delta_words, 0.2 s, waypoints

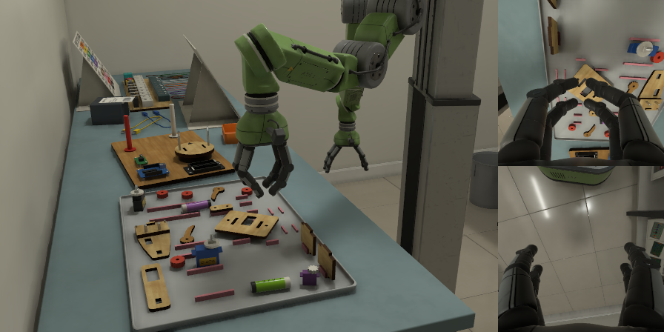R 343 713 1809, 0 100 0, -100 0 -6, 126, tips 18 -74 147, 18 74 147, -18 74 147, -18 -74 147. L 14 384 889, 0 100 1, -95 0 -31, 10, tips 19 14 146, 18 -12 145, -18 -12 145, -18 13 145. Base. Camera 1314, -1 36 93, 100 3 0

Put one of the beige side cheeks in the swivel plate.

R right 0 tipaway 0t500500500i500500500m500500500r500500500 L right 41 up 1 near 45 cw 1 close 1t500499500i500502500m500502500r500498500 B500500500
